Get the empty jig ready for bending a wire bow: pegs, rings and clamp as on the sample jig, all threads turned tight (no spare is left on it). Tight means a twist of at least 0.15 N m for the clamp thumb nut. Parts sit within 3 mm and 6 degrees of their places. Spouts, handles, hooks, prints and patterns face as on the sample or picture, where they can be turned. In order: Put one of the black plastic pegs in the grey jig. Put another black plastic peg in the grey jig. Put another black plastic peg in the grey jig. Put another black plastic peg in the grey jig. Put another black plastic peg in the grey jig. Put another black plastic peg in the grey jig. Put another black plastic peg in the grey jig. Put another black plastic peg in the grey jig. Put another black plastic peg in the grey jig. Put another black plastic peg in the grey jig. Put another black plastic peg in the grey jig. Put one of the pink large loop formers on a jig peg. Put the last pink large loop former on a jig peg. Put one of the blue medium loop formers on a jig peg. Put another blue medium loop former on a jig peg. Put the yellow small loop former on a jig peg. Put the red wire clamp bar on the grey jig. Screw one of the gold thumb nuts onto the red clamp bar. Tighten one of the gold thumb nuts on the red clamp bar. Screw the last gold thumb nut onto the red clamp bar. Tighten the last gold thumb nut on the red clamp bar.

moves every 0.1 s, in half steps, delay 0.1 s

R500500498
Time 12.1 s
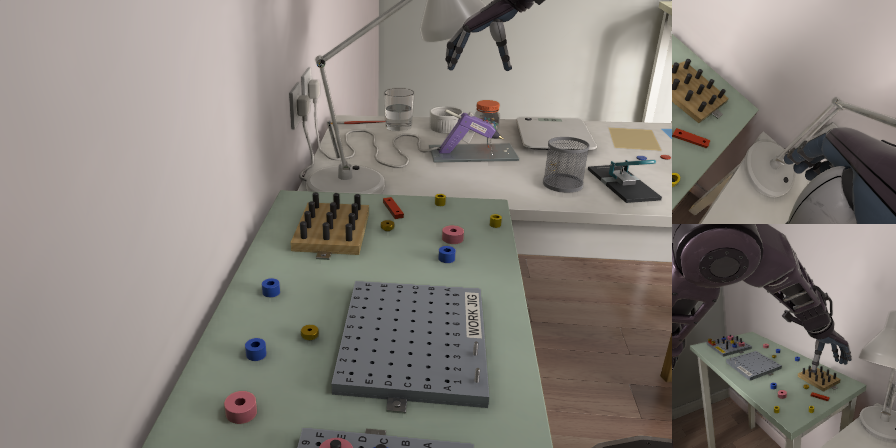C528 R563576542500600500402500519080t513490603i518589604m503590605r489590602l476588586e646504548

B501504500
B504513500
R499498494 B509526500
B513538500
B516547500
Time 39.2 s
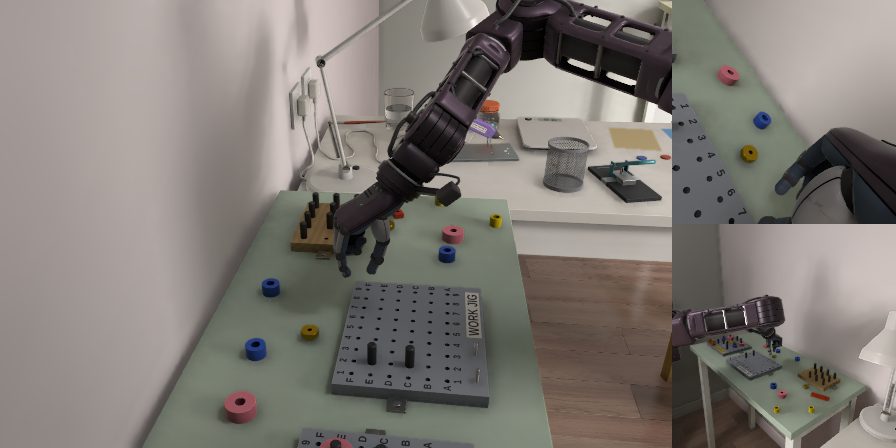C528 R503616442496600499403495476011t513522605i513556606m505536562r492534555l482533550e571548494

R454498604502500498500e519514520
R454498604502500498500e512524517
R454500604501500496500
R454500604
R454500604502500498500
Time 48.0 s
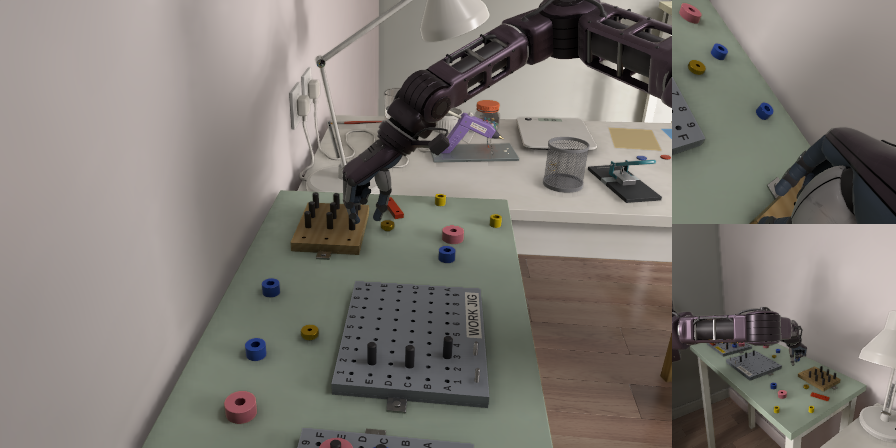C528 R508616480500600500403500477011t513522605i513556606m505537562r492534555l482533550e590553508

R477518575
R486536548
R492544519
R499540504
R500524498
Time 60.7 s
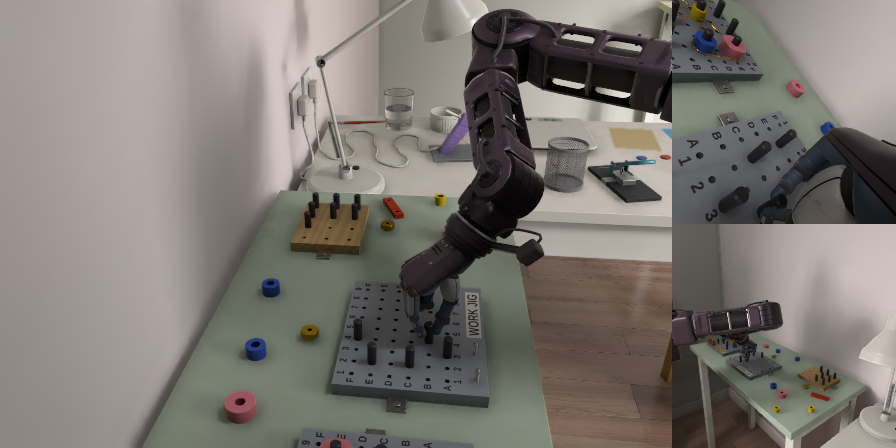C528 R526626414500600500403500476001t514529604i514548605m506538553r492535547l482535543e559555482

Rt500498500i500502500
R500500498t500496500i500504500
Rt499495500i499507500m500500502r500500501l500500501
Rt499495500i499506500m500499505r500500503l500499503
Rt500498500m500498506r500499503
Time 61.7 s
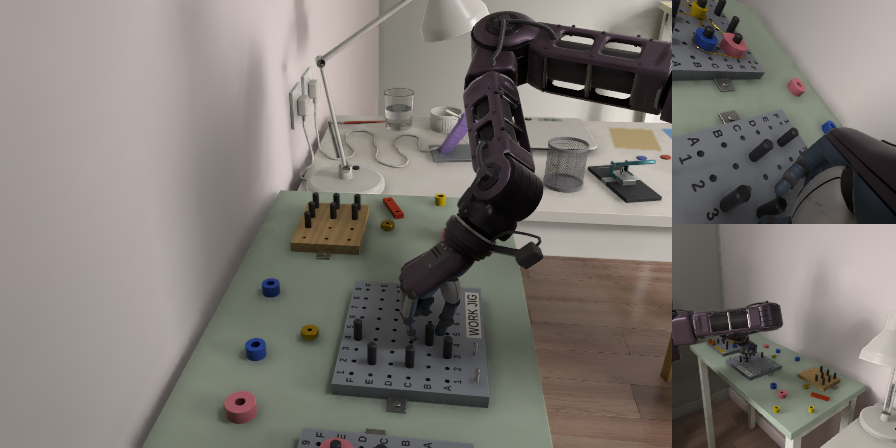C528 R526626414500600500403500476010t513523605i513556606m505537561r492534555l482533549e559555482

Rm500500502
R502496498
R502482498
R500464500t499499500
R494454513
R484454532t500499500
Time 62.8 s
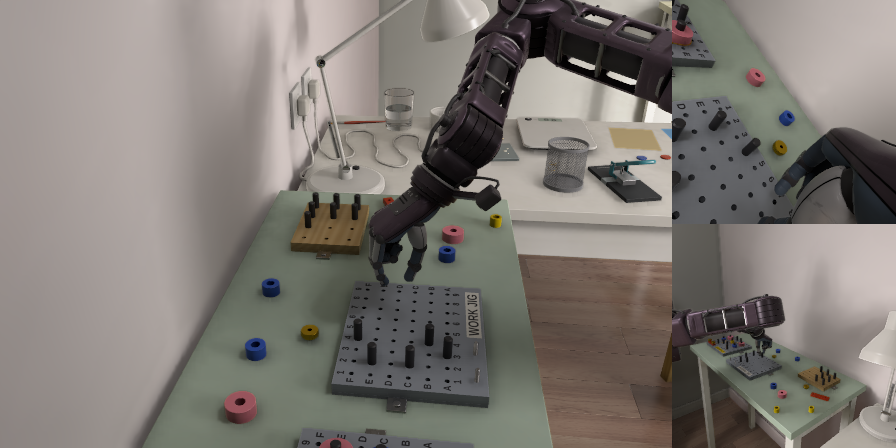C528 R515616436500600500403500476011t513522605i513556606m505537563r492534556l482533550e572547495

R448498603
R448498603
R448498603e523514519
R448498601e514520514
R448500601
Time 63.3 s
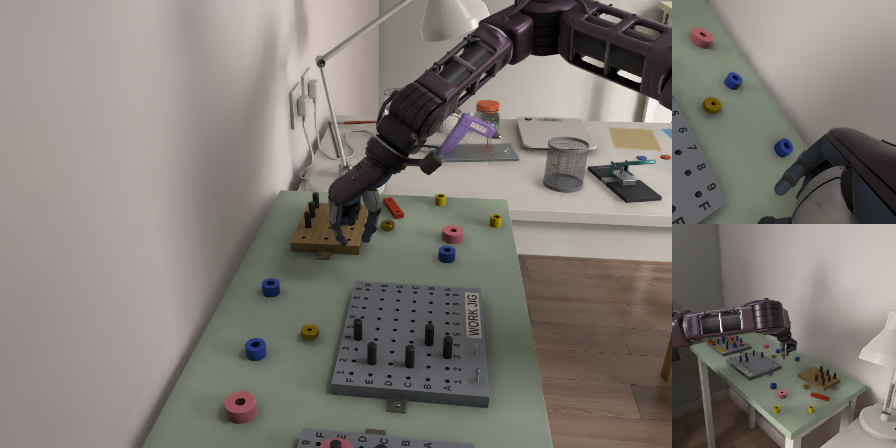C528 R502616462500600500403500476011t513522605i513556606m505537563r492534556l482533550e579550501

R448500603
R448500603
R448500603
R451504597
R463520573
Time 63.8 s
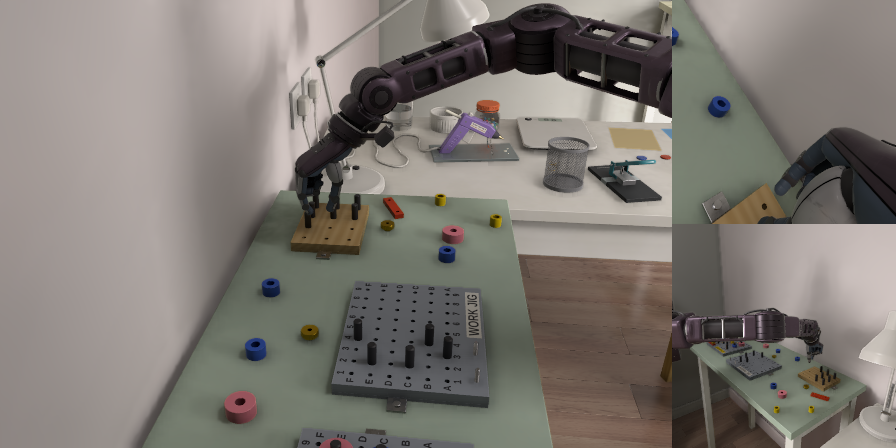C528 R489617488500600499403500476011t513522605i513556606m505537563r492534556l482533550e575558499

R477534545
R490542519
R497540506
R500524500
R502508498
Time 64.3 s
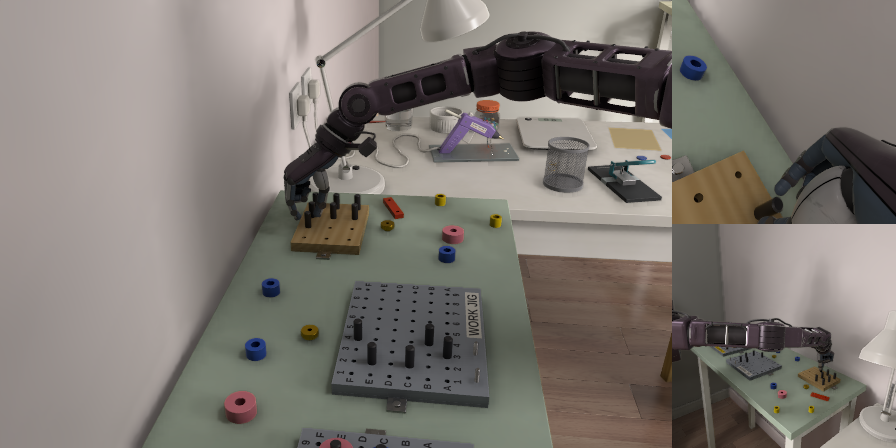C528 R485626495500600500403500476011t513522605i513556606m505537563r492534556l482533550e572566496

hold
hold
hold
R502500498t500506500i500494500
R502502498
Ri500494500
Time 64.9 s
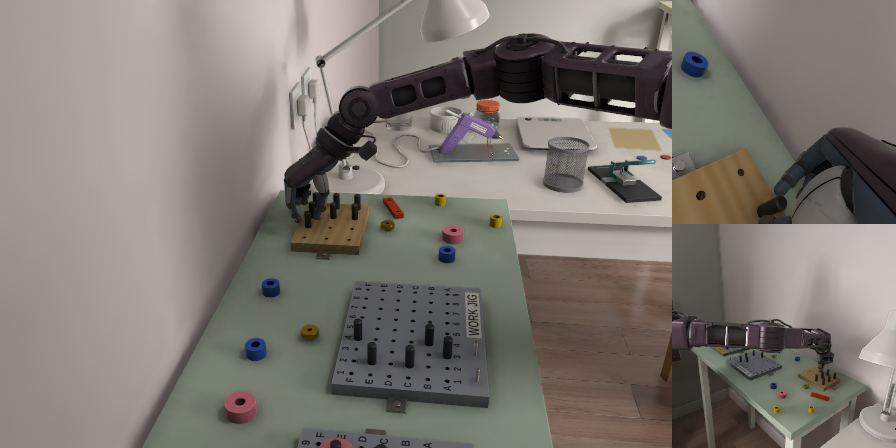C528 R485626495500600500403500476005t513526605i513552606m505537563r492534556l482533550e572566496

Rt500505500i501494500
Rt500505500i501494500
Rt500502499i500497499
Rt501506498i501493497m500500499r500500499l500500499
R502496498t501511496i502489495m500500497r500500497l500500498
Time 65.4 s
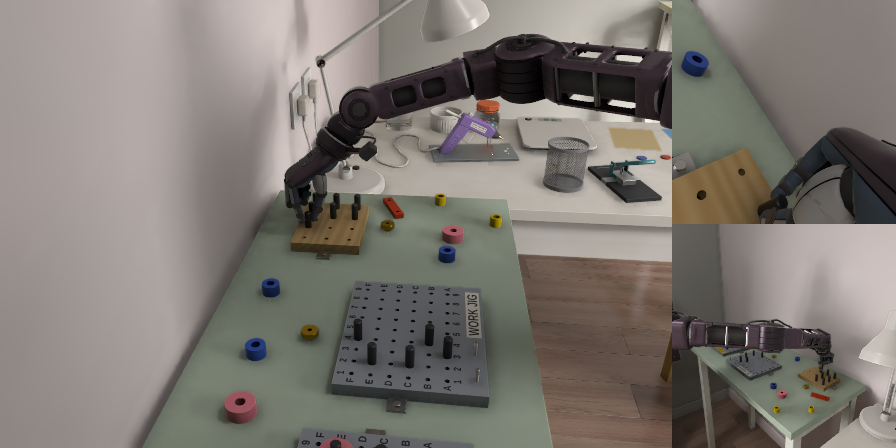C528 R485626495500600500403500476002t513528605i513548606m505537563r492534556l482533550e572566496

R502482498t501513495i502488495l501500498
R503466496t501513496m500500497l501501498
R506444487i502488496m500500497r500500498l501501498
R514434470r500500498e514450512
R525446443m500500497r500500498l500500498e522446515
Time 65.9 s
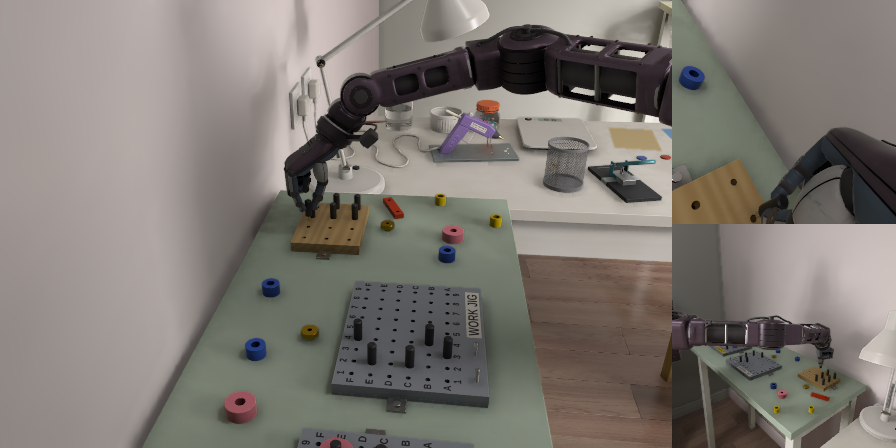C528 R486617492500600500403500476000t512529604i514548606m505537558r492534552l483533547e574560498

R538470415e522450513
R544488398t503512496m500500497r500500498l500500498
R547496393
R547500389
R547500389m500501498r500501498l500501499
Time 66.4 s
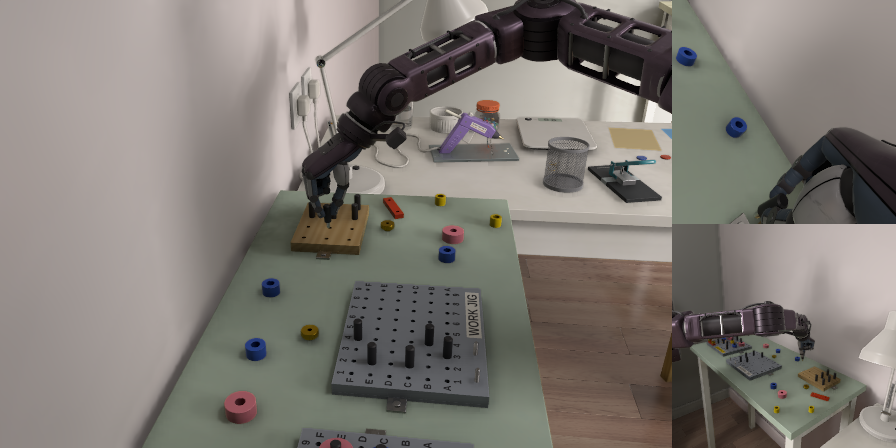C528 R496613469500600501403500476000t513529604i515548606m505537554r492534549l482533544e578549500

R547498389e488476485
R547498391e484478482
R547498391
R547500391t503512496r499501499l500501499
R545500392
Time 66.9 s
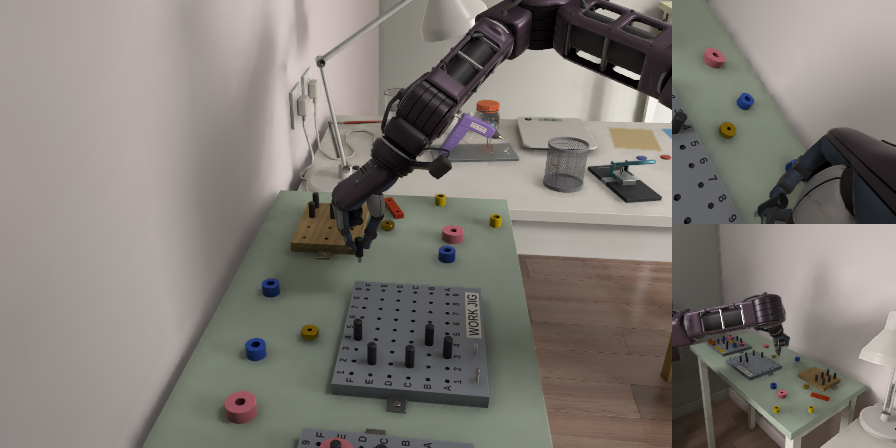C528 R508613442500600501403500476001t513529604i515548606m505538553r492535548l482535543e573545495

R543504394
R539520407
R533536425e459520459
R521544455
R510542481
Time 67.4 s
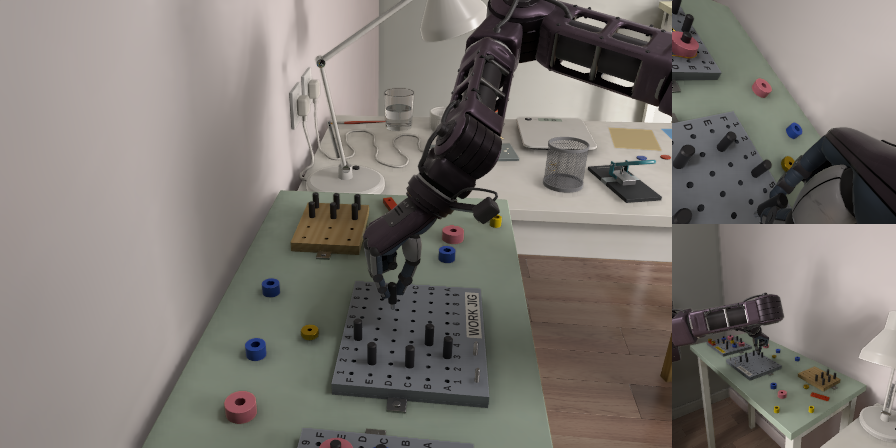C528 R516618422500600500403500476001t513529604i515548606m505538553r491536547l482535543e564548487

R503528496
hold
hold
hold
R498500498
R496500499
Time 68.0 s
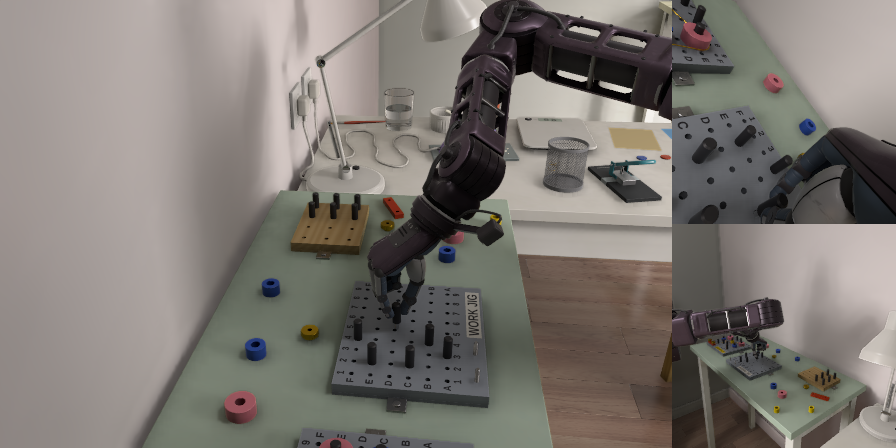C528 R517623421500600500403500476001t513529604i515548606m505538553r491536547l482535543e562552485

R496502499
R500506498t504512496r500501500
R502510498
R502510498
R500510498
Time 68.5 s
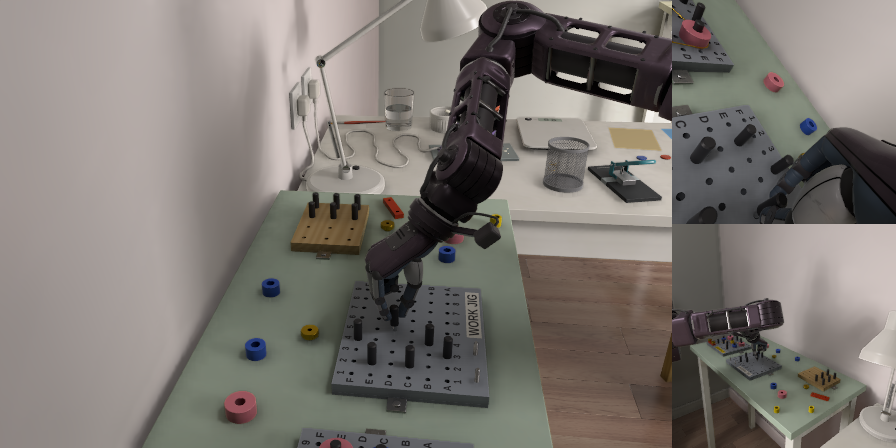C528 R516624421500600500403500476001t515529604i515548606m505538553r491536547l482535543e562553485

R500510498
R502508498t501506498i500494498
Rt499500500i500501500
Rt500498500i500502500
Rt500496500i500504500
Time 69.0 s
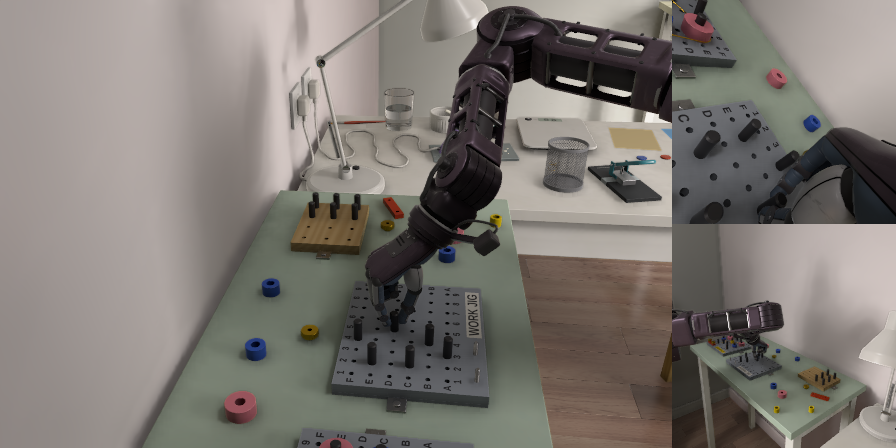C528 R516626421500600500403500476003t515528605i514549606m505538553r491536547l482535543e561554485

Rt500494500i500507500m500500502r500500501l500499501
Rt499495500i499506500m500501503r500498505l501497503
Rt499498500m500500505r500499503l500499503
Rt499500500i499500499m500500505r500498505l500499503
Rt499501500r500499504l500501503
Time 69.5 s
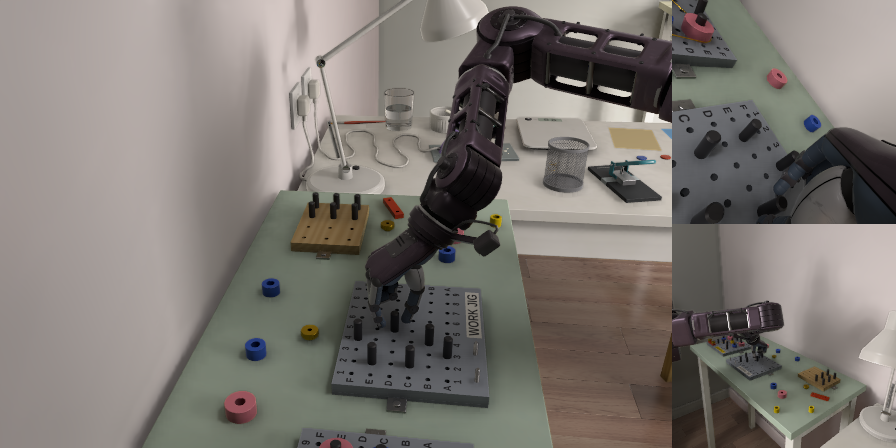C528 R516626421500600500403500476012t514523605i514556606m505538557r492535551l482533545e561554485

Rr500499504
Ri499500500m500500502r500500502l500500502
Rr500500501
Rl500500501
R500496498
R500482498m500499501l501500501
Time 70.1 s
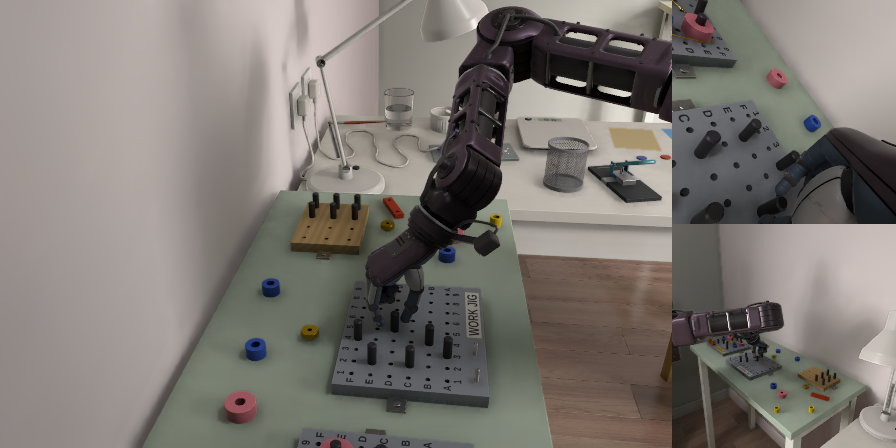C528 R516626421500600500403500476010t513523605i513555605m505538561r492534555l482534549e562554485

R500464502t499499500i500501500
R500452516e518460512
R496454537m500500501l500499501
R493468571
R488486598m500500501
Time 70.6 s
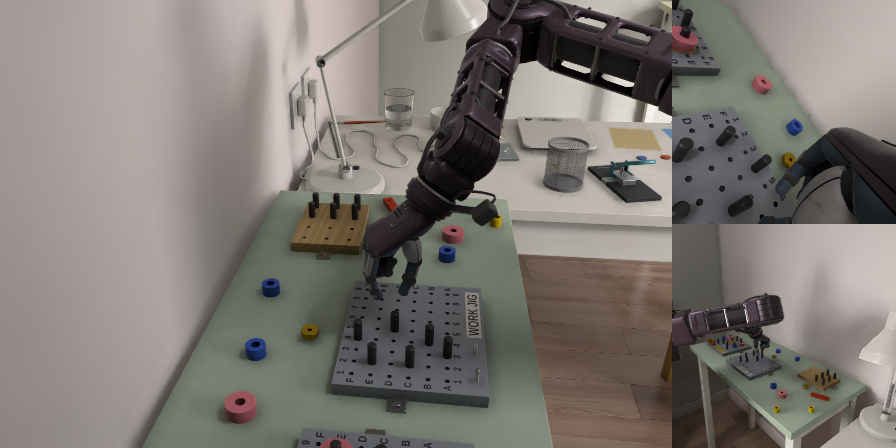C528 R515617429500600500403500476011t512523605i513556605m505537562r492534555l482533550e567547490

R486496615
R484498617
R486498615
R486498617
R484498617e553522536
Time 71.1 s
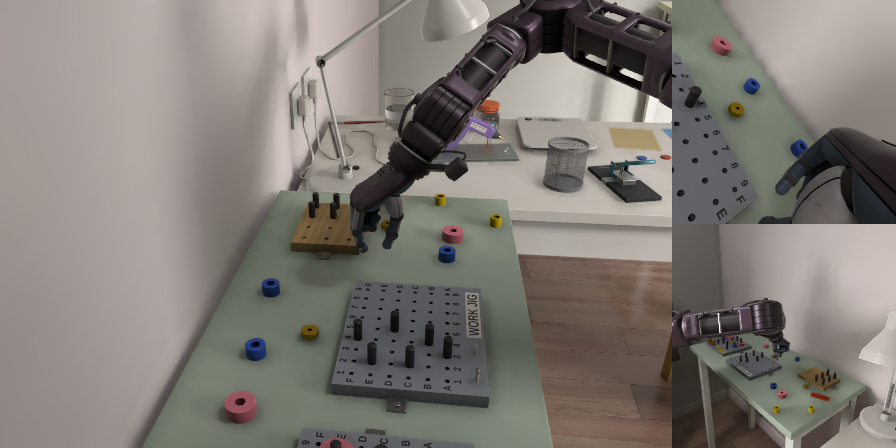C528 R512616455500600500403500476011t512523605i513556605m505537563r492534555l482533550e580548501

R484500617e548532532
R486500617
R486500617
R486500615
R487504608
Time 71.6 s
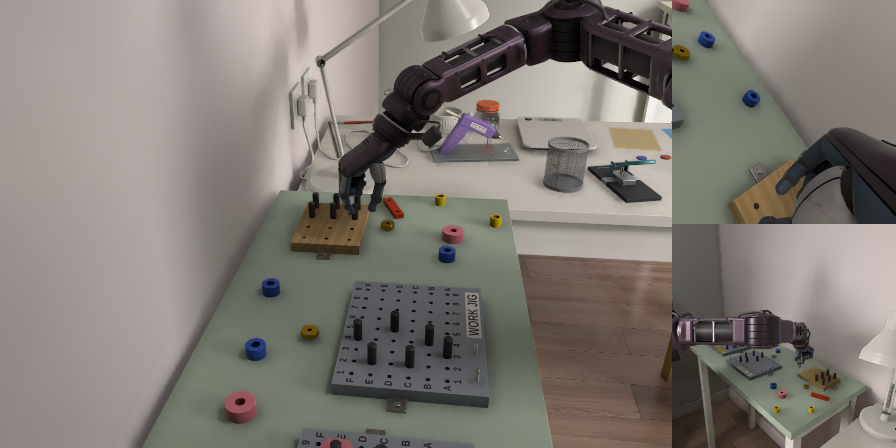C528 R507616488500600499403500477011t512523605i513556605m505537563r492534555l482533550e592555509

R490518584
R493534555
R495542525
R499540506
R502526498
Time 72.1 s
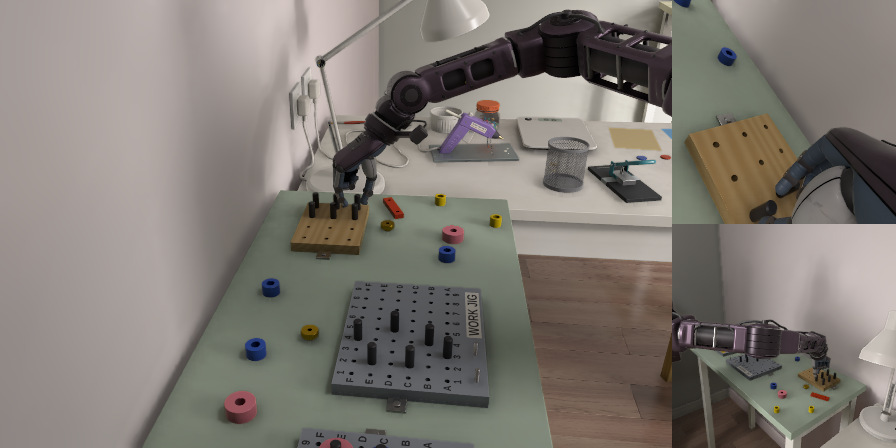C528 R505624501500600500403500476011t512523605i513556605m505537563r492534555l482533550e591561509

hold
hold
hold
R502500498t500506500i500495500
hold
Ri500495500
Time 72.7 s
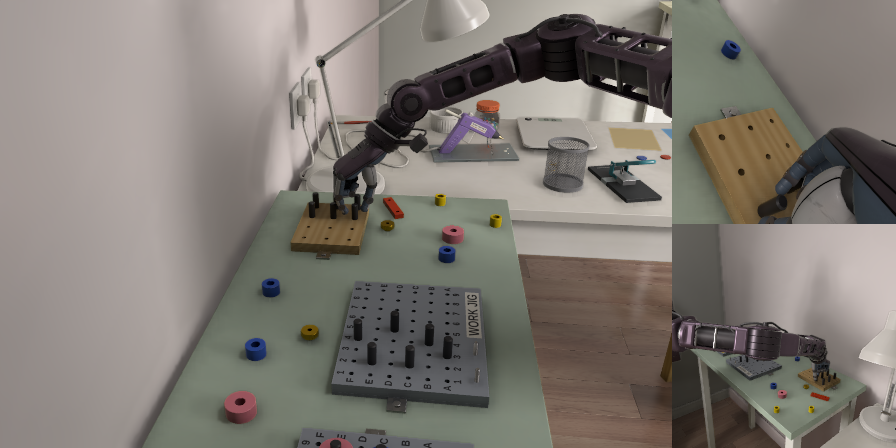C528 R506626501500600500403500476008t512525605i513554605m505537563r492534555l482533550e591562509

R500500498t500505500i500495500
Rt500505500i501495500
Rt500503500i501494500
Rt501504498i501496498
R502496498t501509496i501492496m500500498r500500498l500500498
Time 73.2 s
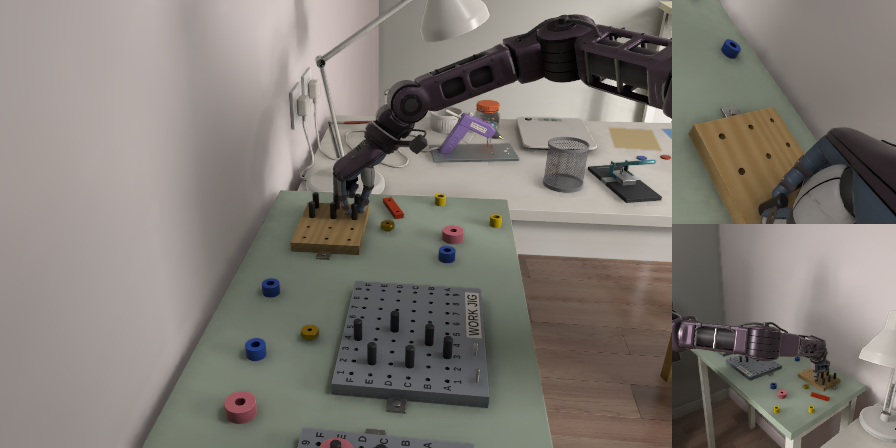C528 R505626501500600500403500476001t512529605i513550606m505537563r492534555l482533550e591562509

R502482498t502513495i502489495m500500497l501500498e502486500
R501464496r500500497
R502442482m500500497l501501498
R502434464m500500497r500500498l501500498
R501448429r500500498
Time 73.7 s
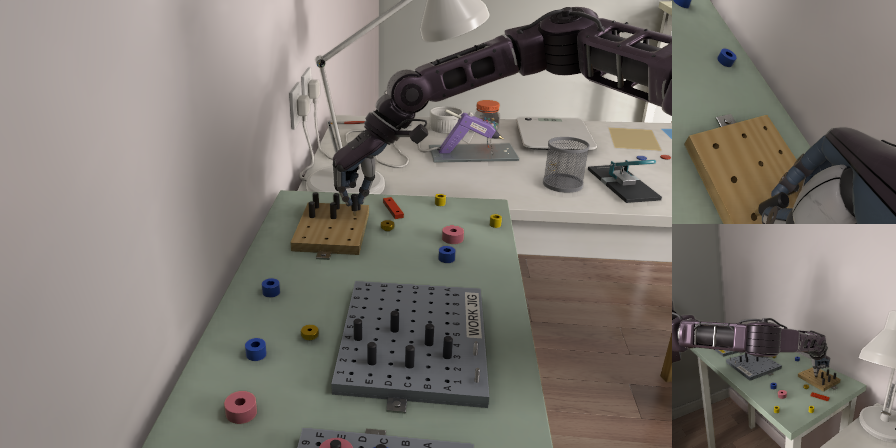C528 R505618499500600500403500476000t513530604i514549605m505537559r492534552l483533548e592556509

R502472401m500500497r500500498l500500498
R502490381e476470485
R501496377m500500498r500500498l500500498
R503500377m500500498r500500498l500500498
R503500379
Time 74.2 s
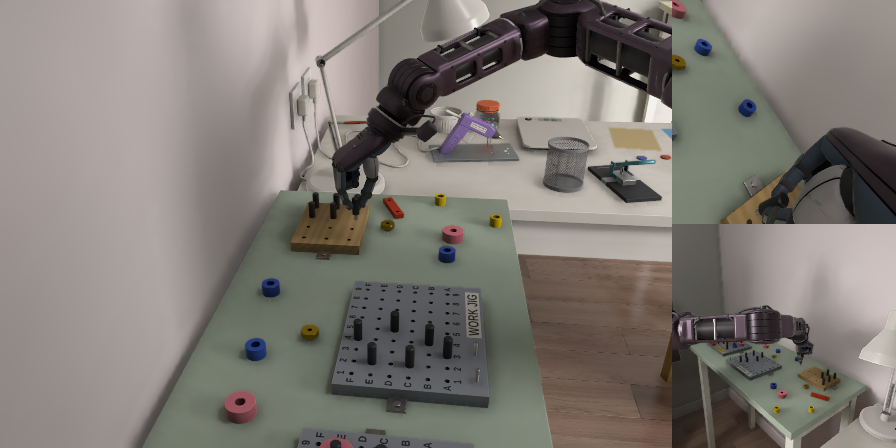C528 R506613474500600501403500476000t513530604i514549605m505537555r492533550l482533545e586550505

R503500377
R503500377m500501498r500501499l500501499e442484457
R503500377
R502502381
R503518393
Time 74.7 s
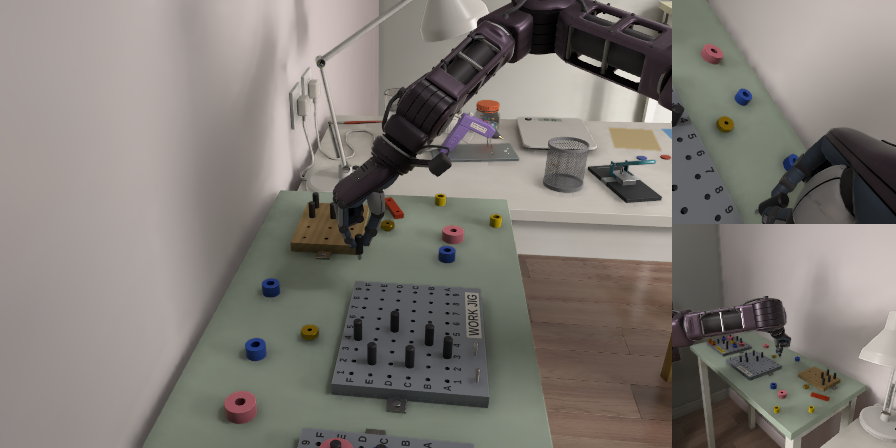C528 R506613444500600501403500476001t513530604i514549605m506538553r492534548l482534543e571547494

R501534411t502511496r499501499l500501500
R501544445
R501544476
R503528496
hold
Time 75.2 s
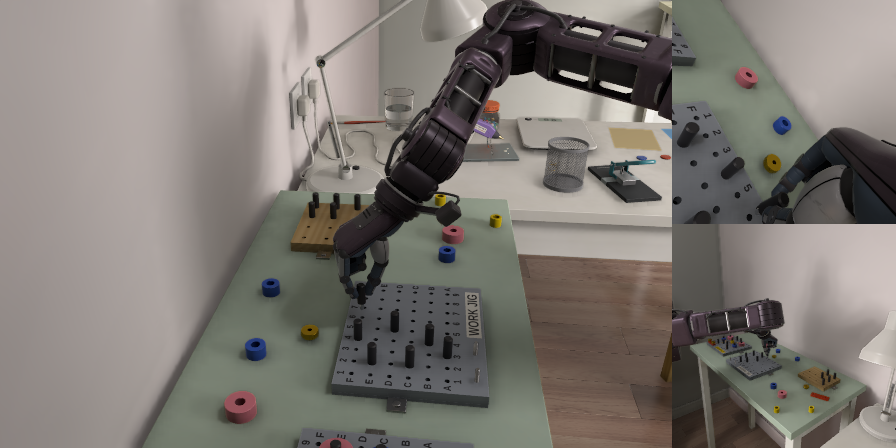C528 R506621428500600500403500476000t513531604i514549605m506538553r491535547l482535543e564553487

R502500498
hold
hold
hold
R500500500
R500502500
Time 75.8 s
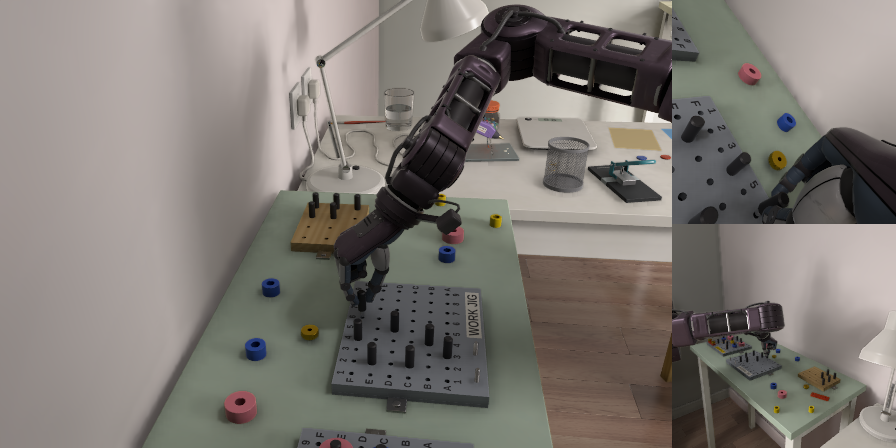C528 R506623429500600500403500476000t513531604i514549605m506538553r491535547l482535543e563554487

R500506500e498498496
R502510500
R502510498
R502510498
R502510498
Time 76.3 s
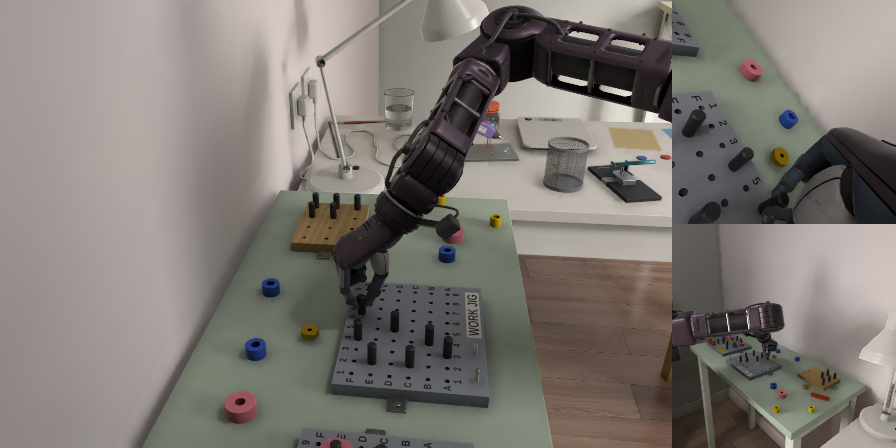C528 R506625429500600500403500476000t513531604i514549605m506538553r491535547l482535543e563555487

R502508498t501505498i500494498
Rt500501500i500499500
Rt500498500i500502500
R502500498t500496500i500504500
Ri500504500
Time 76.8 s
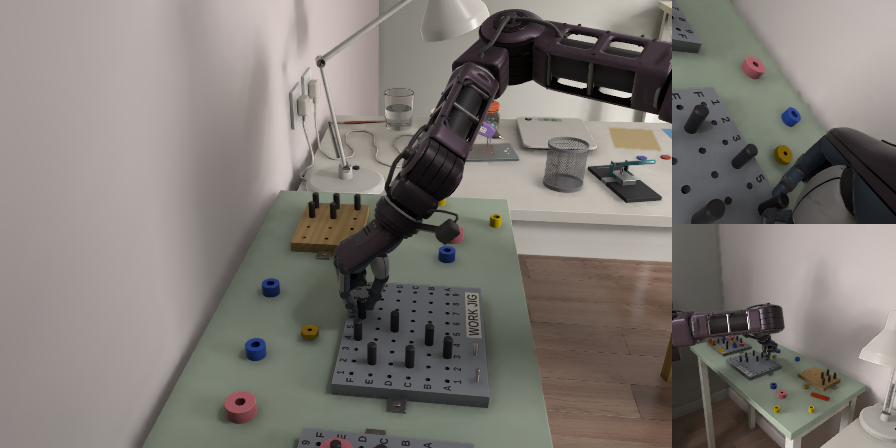C528 R506626429500600500403500476004t513528604i514551605m506538553r491535547l482535543e563556487

hold
Rt500498500m500499504r500499503l500500501
Rt500498500i499501500m500498506l501498505
Rm500499507r500499506l500499503
Rm500498504
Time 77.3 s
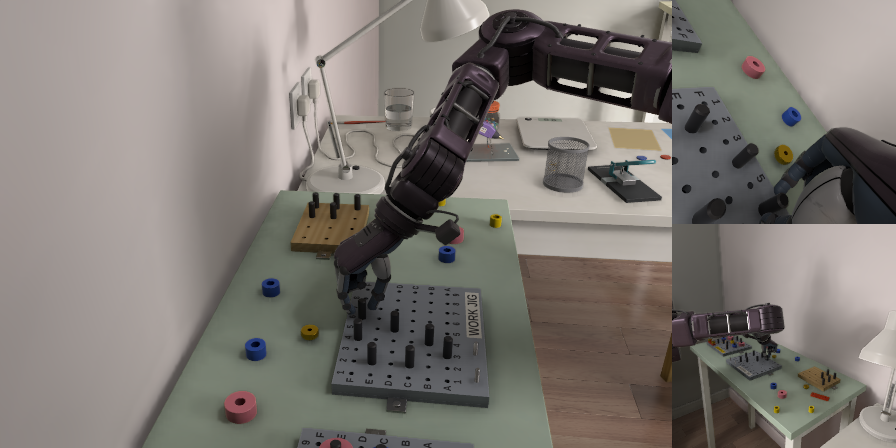C528 R506626429500600500403500476008t512525604i513555605m506536558r491534551l482533546e563556487

Rm500499503l501499502
Rm500500502r500500502l501499503
hold
R500496498r500500502
R502482498m500501501l500500501
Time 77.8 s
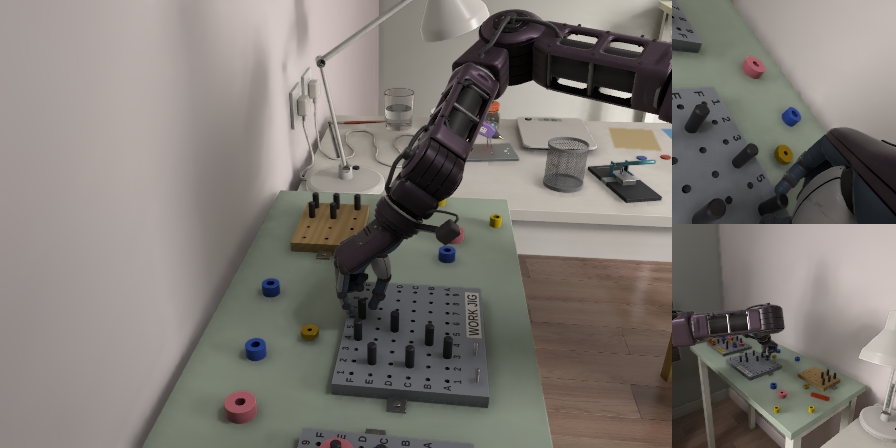C528 R506626429500600500403500476008t512524604i513555605m506536561r491534555l482533549e563556487

R502464500t500498501i500501500
R499454510
R495452529t500499500
R491466561
R489482590e546484543
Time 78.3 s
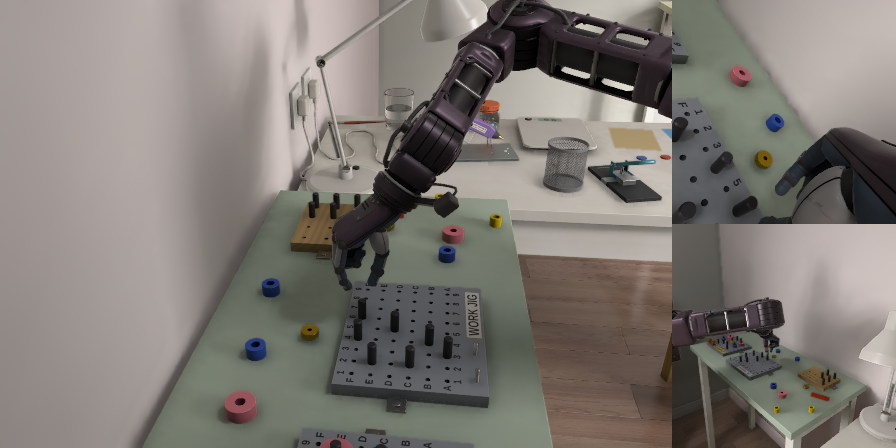C528 R505617435500600500403500476011t512523604i513556605m506537562r491534556l482533550e567550491

R487494608e550490544
R487498610
R485498611
R485500611
R485498611
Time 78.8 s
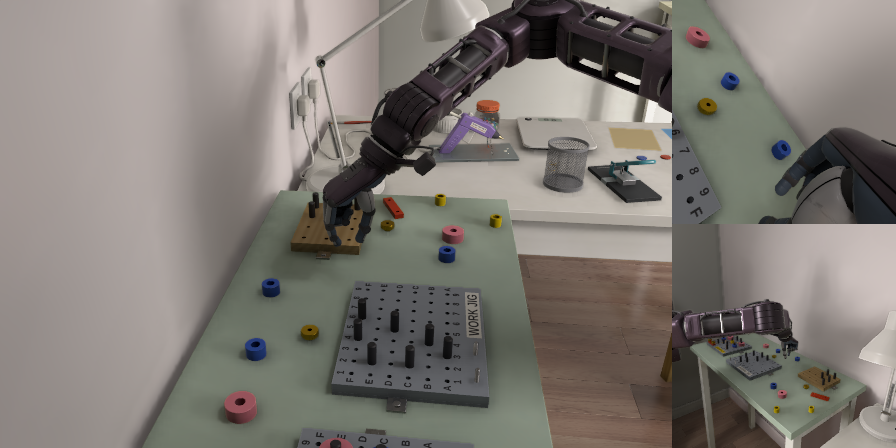C528 R501616463500600500403500476011t512523604i513556605m506537562r491534556l482533550e579550501

R487498610
R487498610e522516517
R487500608
R485502609
R486506600
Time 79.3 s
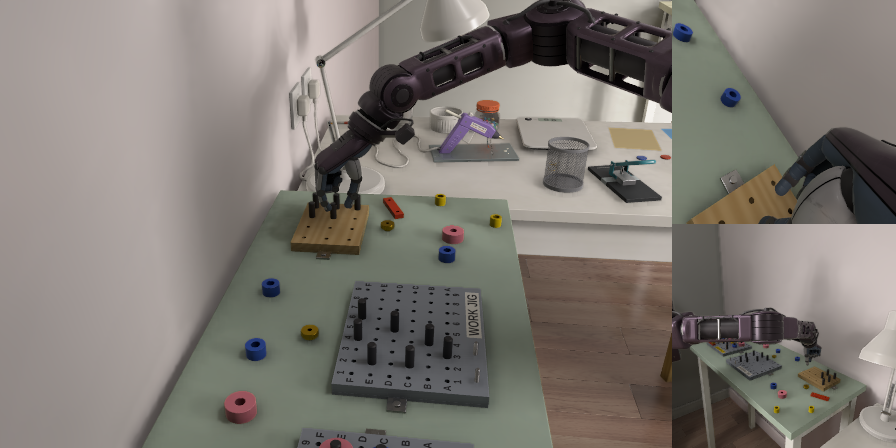C528 R498616491500600500403500476011t512523604i513556605m506537562r491534556l482533550e584556505

R491520578
R495534545
R498542518
R500538504
R502524498
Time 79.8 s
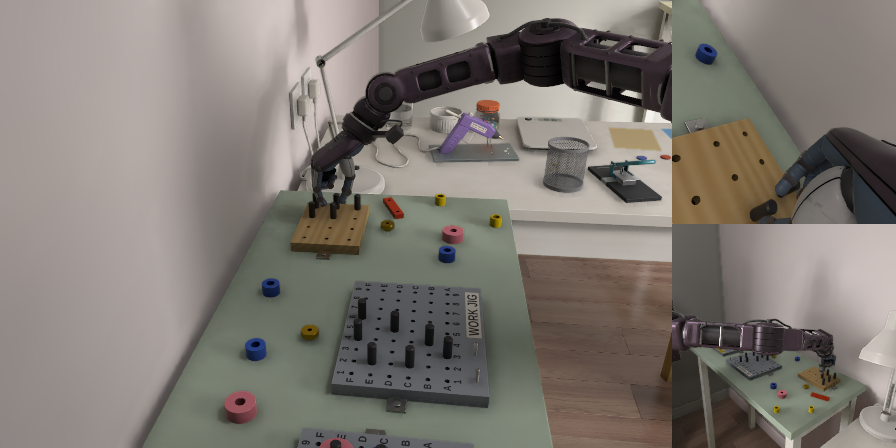C528 R496624503500600500403500476011t512523604i513556605m506537562r491534556l482533550e582563504

hold
R500500498
hold
hold
Rt500504500i500495500
R501500496
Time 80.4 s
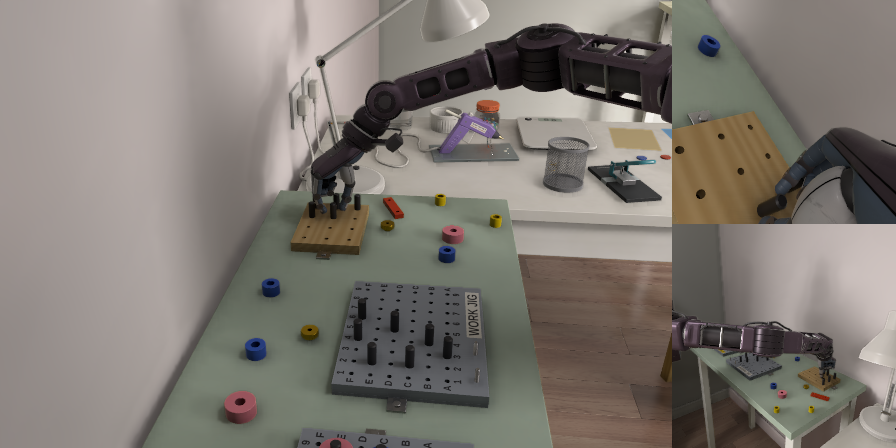C528 R496626503500600500403500476010t512523604i513555605m506537562r491534556l482533550e582564504

Rt500504500i500495500
R502500498t500504500i501494500
Ri501494500
Rt500504500i501494500
Rt500502499i500496498
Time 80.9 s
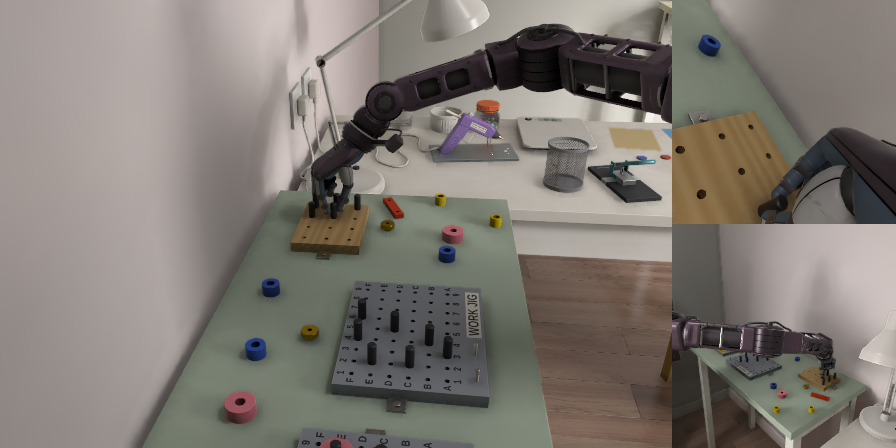C528 R496626503500600500403500476002t512528605i513548606m506537562r491534556l482533550e582564504

R502496498t501507498i501492497m500500499r500500498l500500499
R502482498t501512496i502489495m500500497l501500498
R503464496r500500497
R508442483t502513496i502488496m500500497l501501498e511464507
R516434466i502489496m500500497r500500498l501500498e519454510
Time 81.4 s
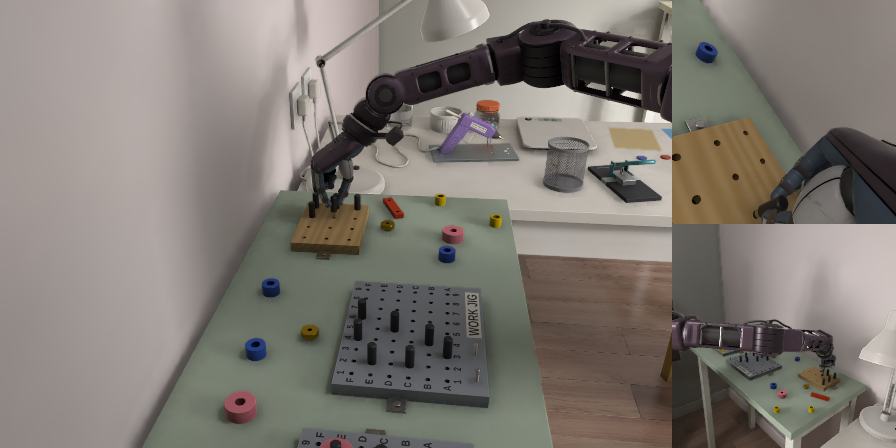C528 R496620502500600500403500476001t512528604i514547605m506537559r491534553l482533548e583560505

R528448436r500500498e530454512
R539472409t502512496m500500497r500500498l500500498e528462511
R545490394
R547496388m500500498r500500498l500500498
R547500388m500500498r500500498l500501498
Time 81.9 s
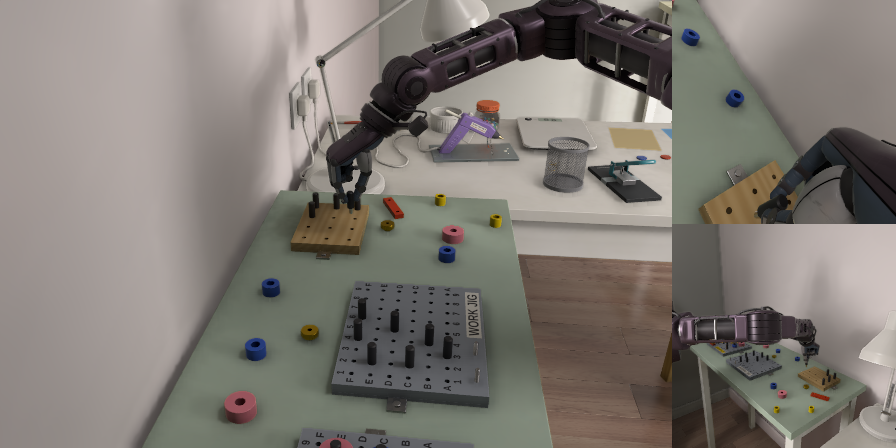C528 R505613480500600501403500476001t512529604i514547606m506537555r492534550l482533545e589551507

R547500388
R548500385
R547498388m500501499r500501499l500501499e478488487
R547500388e467488480
R547500388
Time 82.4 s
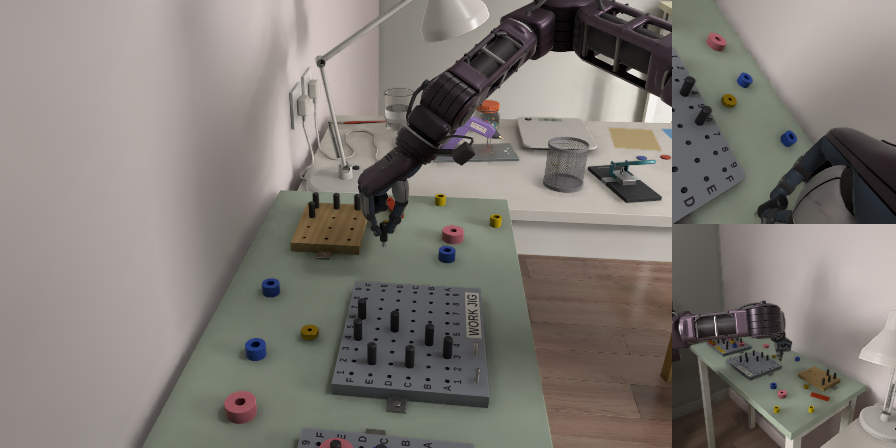C528 R517613453500600501403500476001t512529604i514547606m506538553r492534548l482535543e585548504

R547500387
R547502389t503512496r500501499
R542518402
R534534419e445520458
R520544451e460526469
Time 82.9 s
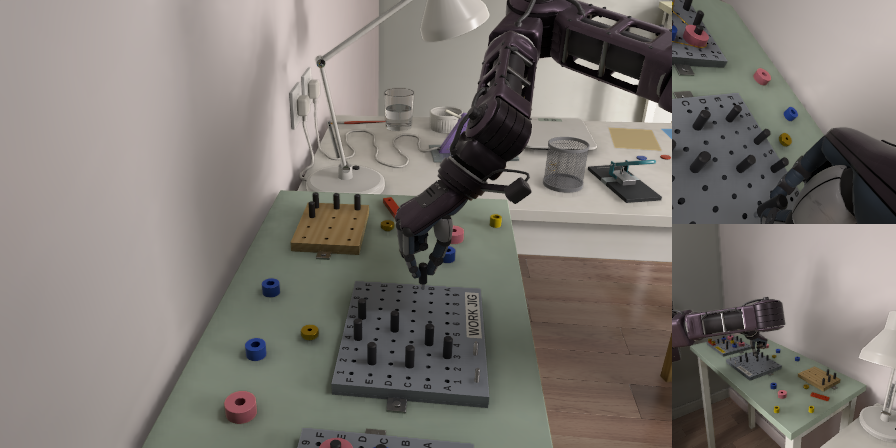C528 R528616428500600500403500476001t513529604i514547606m506538553r492535547l482535543e571550494

R509544477
R503530494
hold
hold
hold
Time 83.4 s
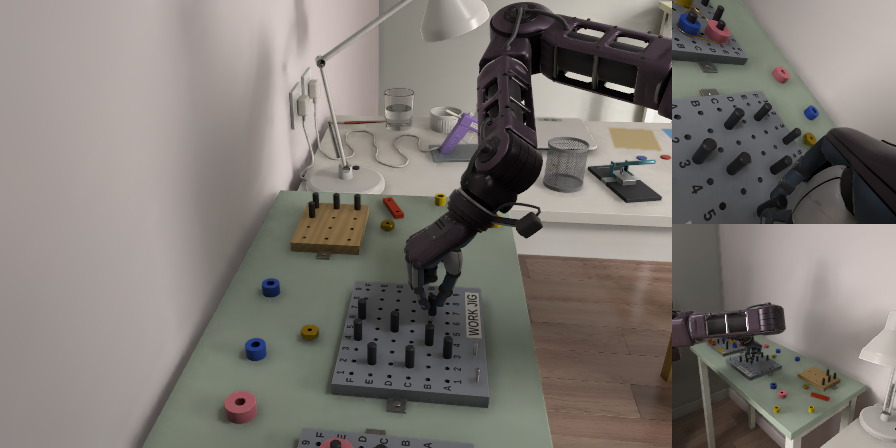C528 R529622425500600500403500476001t513529604i514547606m506538553r492535547l482535543e568554492

R500500498
R498500498
R496504499
R498506498
R500508498
R502510498
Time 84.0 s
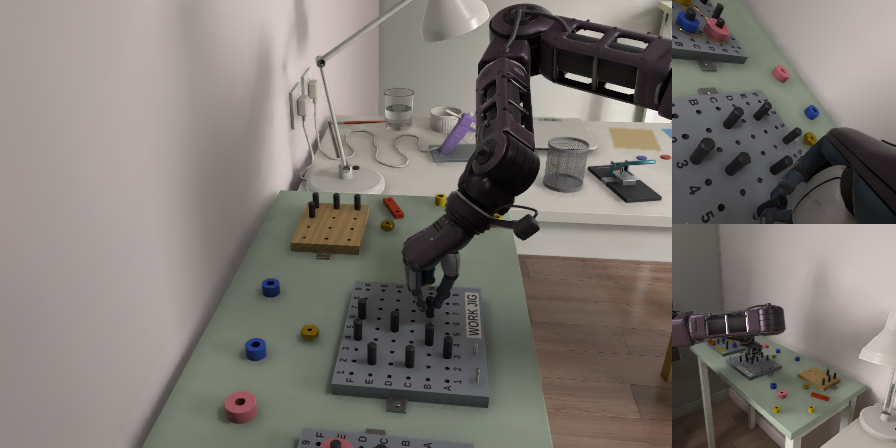C528 R528624425500600500403500476001t513529604i514547606m506538553r492535547l482535543e568555492

R502510498
R502510498
R500508498t501506498i501494498
Rt500499500i500499500
Rt500498500i500502500
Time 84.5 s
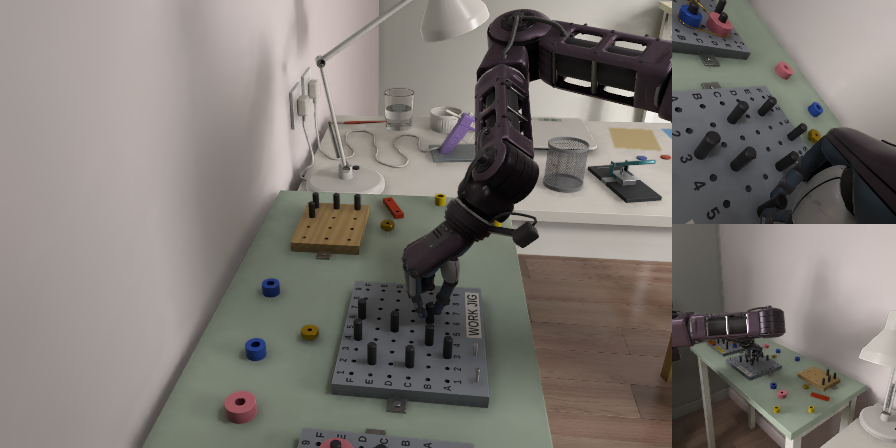C528 R528626425500600500403500476002t513528604i514548606m506538553r492535547l482535543e567557492

R502500498t500496500i499504500
Rt500495500i499508499m500500502r500500501l500500501
Rm500501503r500500503l501498502
Rt500499500i499504500m500500504r500499503l500498504
Rm499499506r500499506l500499503
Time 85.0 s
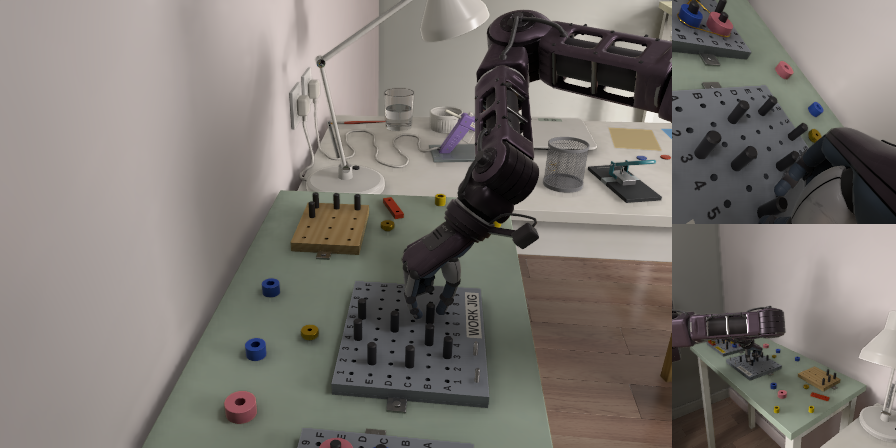C528 R528626425500600500403500476012t513523604i513556605m506538556r492535550l482533545e567557492

Rm500498504r500499504l500500502
Rm500499503r500500504l500500501
Rm500500503r500500502l500500501
Rm500500502l500500501
Rl500500501
R500496500m500500501l500500501
R502480500l501500501
